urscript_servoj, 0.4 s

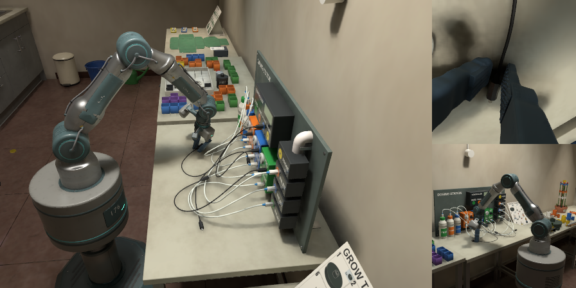R joints -40 36 105 21 48 -44, 378 378 12, -27 13 -95, -89 35 30, 17. Torso joints 85. Base. Camera 821 -758 849, -24 79 -56, 96 30 1
servoj([-0.6965, 0.6292, 1.8293, 0.3699, 0.8450, -0.7642])
rq_move(207)
set_torso([0.085])
set_base([0.000, 0.000, 0.0000])

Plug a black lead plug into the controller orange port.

servoj([-0.6948, 0.6371, 1.8295, 0.3799, 0.8402, -0.7746])
rq_move(255)
set_base([0.000, 0.000, 0.0004])
